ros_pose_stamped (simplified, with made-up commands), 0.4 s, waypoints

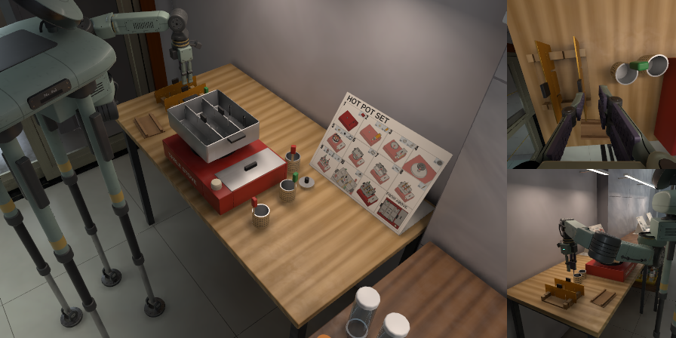R 653 -4 151, -1 -1 -100, -40 -92 1, 24. Base. Camera -475 -1104 1080, 61 41 -68, 56 -83 0
pose: {position: {x: 0.6533, y: -0.0038, z: 0.1512}, orientation: {x: 0.979, y: -0.205, z: -0.002, w: 0.004}}
gripper: {position: 0.0237}
base: {forward: 0.0000, left: 0.0000, turn_left: 0.000}

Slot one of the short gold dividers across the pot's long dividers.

pose: {position: {x: 0.6647, y: 0.0182, z: 0.1238}, orientation: {x: 0.988, y: -0.156, z: 0.001, w: 0.003}}
base: {forward: -0.0001, left: -0.0001, turn_left: 0.000}
